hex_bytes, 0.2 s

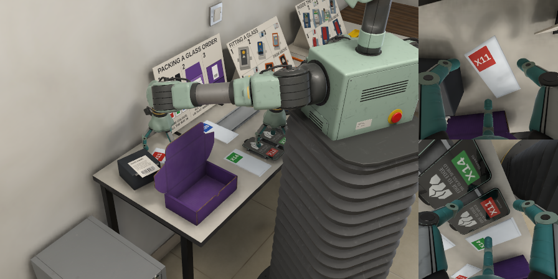R 246 1071 1433, 0 100 0, -15 0 -99, 100, tips 0 -58 146, 50 29 147, -50 29 147. L -182 1071 1406, 0 100 0, 32 0 95, 112, tips 0 65 147, 55 -32 146, -55 -32 146. Base. Camera 1134, 0 60 80, 100 0 0

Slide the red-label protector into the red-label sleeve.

7EC82296981A8007E44BC8008008008008008008008008008057A99FD800800800348800800800800800800800800800800800800
